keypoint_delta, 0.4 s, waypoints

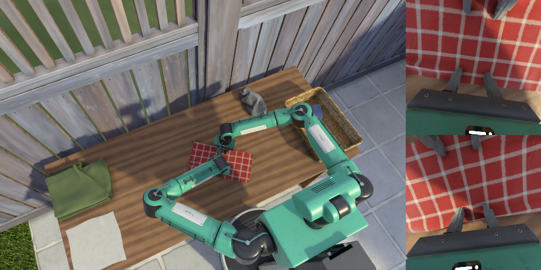R 125 1511 615, -4 99 -15, -97 0 25, 42. L 99 1511 494, 4 99 13, 97 0 -24, 49. Base. Camera 2326, 1 90 43, 100 -1 0

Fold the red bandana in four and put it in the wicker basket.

R500504500496499501505499499 L500503502492500499505500495 B500500500
